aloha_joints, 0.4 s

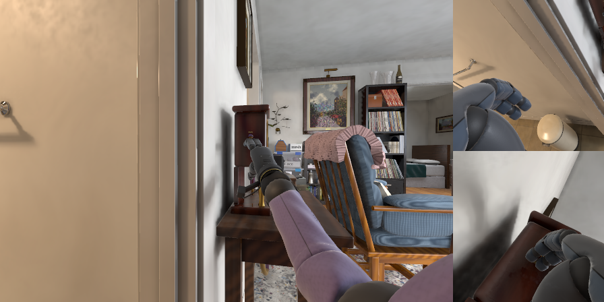R joints 51 -1 31 76 -55 11 37, 750 -460 175, 90 -40 -17, 15 -8 99, 83, tips 17 -11 104, 26 92 107, 7 92 107. L joints 155 3 -82 84 104 -100 84, 410 -54 431, 0 0 -100, -100 0 0, 83, tips 17 11 104, 26 -92 107, 7 -92 107. Torso joints 207. Camera 255 -50 210, 84 -55 -1, -55 -84 0
[2.701, 0.048, -1.425, 1.466, 1.816, -1.752, 1.458, 1.00, 0.017, 0.011, 0.104, 0.026, -0.092, 0.107, 0.007, -0.092, 0.107, 0.894, -0.024, 0.535, 1.321, -0.954, 0.192, 0.652, 1.00, 0.017, -0.011, 0.104, 0.026, 0.092, 0.107, 0.007, 0.092, 0.107, 0.207]

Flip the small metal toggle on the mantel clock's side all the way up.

[2.702, 0.049, -1.425, 1.466, 1.816, -1.752, 1.458, 1.00, 0.017, 0.011, 0.104, 0.026, -0.092, 0.107, 0.007, -0.092, 0.107, 0.887, 0.022, 0.455, 1.362, -0.946, 0.102, 0.705, 1.00, 0.017, -0.011, 0.104, 0.026, 0.092, 0.107, 0.007, 0.092, 0.107, 0.207]
